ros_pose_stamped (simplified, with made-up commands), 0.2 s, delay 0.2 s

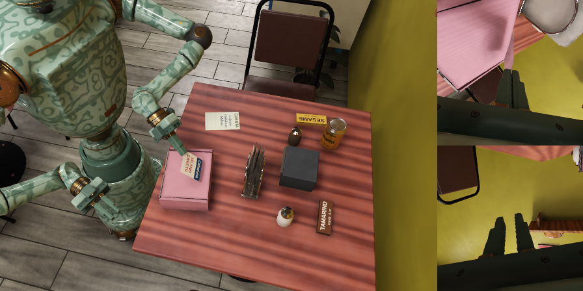R 398 -293 944, 99 -10 -11, 10 100 -1, 16. L 472 -14 985, 82 -23 -52, 57 27 78, 0. Base. Camera 873 -465 1910, -28 48 -83, 86 51 0
right_pose: {position: {x: 0.3978, y: -0.2933, z: 0.9438}, orientation: {x: 0.034, y: 0.743, z: -0.034, w: 0.668}}
right_gripper: {position: 0.0159}
left_pose: {position: {x: 0.4722, y: -0.0143, z: 0.9851}, orientation: {x: 0.569, y: 0.659, z: 0.208, w: 0.445}}
left_gripper: {position: 0.0000}
base: {forward: 0.0000, left: 0.0000, turn_left: 0.000}

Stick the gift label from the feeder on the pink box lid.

right_pose: {position: {x: 0.3976, y: -0.2931, z: 0.9436}, orientation: {x: 0.034, y: 0.743, z: -0.034, w: 0.668}}
left_pose: {position: {x: 0.4606, y: -0.0243, z: 0.9401}, orientation: {x: 0.559, y: 0.716, z: 0.109, w: 0.403}}
base: {forward: 0.0000, left: -0.0001, turn_left: 0.000}
